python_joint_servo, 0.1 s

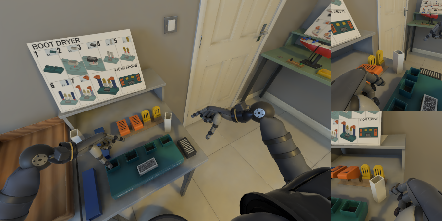R joints -13 39 24 122 78 -73 18, 416 -284 168, -2 65 -76, 100 6 3, 70, tips 15 -11 123, 15 105 124, 6 43 75, -10 40 67, -22 39 60. L joints 14 34 -21 118 73 -66 12, 423 72 148, -27 -57 -78, -82 56 -12, 64, tips 15 7 124, 15 -101 125, 6 -43 74, -10 -40 66, -21 -39 60. Torso joints 728. Base. Camera 126 -26 640, 65 -23 -73, -33 -94 0
right.servo_j([-0.221, 0.673, 0.411, 2.138, 1.367, -1.266, 0.309])
right.gripper.move(0.070)
right.move_thumb(0.015, -0.011, 0.123)
right.move_index(0.015, 0.105, 0.124)
right.move_middle(0.006, 0.043, 0.075)
right.move_ring(-0.010, 0.040, 0.067)
right.move_little(-0.022, 0.039, 0.060)
left.servo_j([0.240, 0.601, -0.360, 2.068, 1.277, -1.160, 0.210])
left.gripper.move(0.064)
left.move_thumb(0.015, 0.007, 0.124)
left.move_index(0.015, -0.101, 0.125)
left.move_middle(0.006, -0.043, 0.074)
left.move_ring(-0.010, -0.040, 0.066)
left.move_little(-0.021, -0.039, 0.060)
torso.move(0.728)
base.move(0.000, 0.000, 0.000)

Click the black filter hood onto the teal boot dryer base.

right.servo_j([-0.221, 0.649, 0.272, 2.101, 1.262, -1.216, 0.215])
right.move_thumb(0.015, -0.012, 0.123)
right.move_index(0.016, 0.106, 0.124)
right.move_little(-0.022, 0.039, 0.061)
left.servo_j([0.137, 0.631, -0.238, 2.110, 1.215, -1.076, 0.352])
left.move_index(0.015, -0.100, 0.125)
left.move_middle(0.006, -0.043, 0.073)
left.move_ring(-0.010, -0.040, 0.065)
left.move_little(-0.021, -0.039, 0.059)
